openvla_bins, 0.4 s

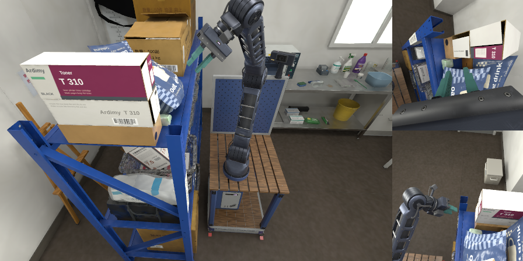R -6 -222 640, -68 61 40, -72 -45 -53, 28. Camera 2040, -2 -75 -66

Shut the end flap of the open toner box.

128 128 128 128 128 128 157
